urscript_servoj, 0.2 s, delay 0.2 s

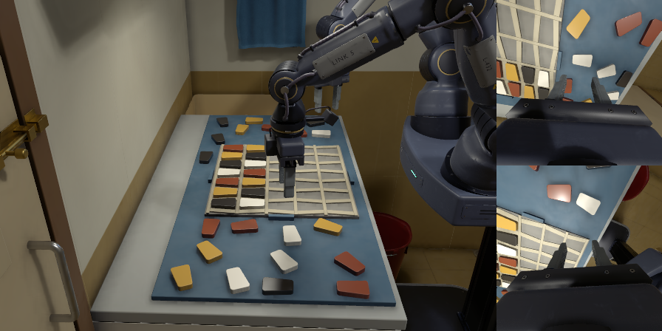R joints 2 19 9 119 -31 49 -87, 377 -202 141, 0 0 -100, -90 -44 0, 48. L joints 2 33 -1 90 -23 58 19, 505 259 146, 0 0 -100, -16 99 0, 48. Torso joints 539. Base. Camera 533 1101 650, 5 -88 -48, -100 -5 -2
servoj([0.0289, 0.3279, 0.1509, 2.0815, -0.5362, 0.8536, -1.5261]) # right
rq_move(143) # right
servoj([0.0317, 0.5734, -0.0166, 1.5773, -0.4058, 1.0156, 0.3317]) # left
rq_move(144) # left
set_torso([0.539])
set_base([0.000, 0.000, 0.0000])

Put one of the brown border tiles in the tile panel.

servoj([0.3020, 0.4330, 0.1996, 2.1030, -0.7145, 0.6960, -2.3665]) # right
servoj([0.0281, 0.8576, -0.0330, 1.3045, -0.3918, 1.0000, 0.3808]) # left
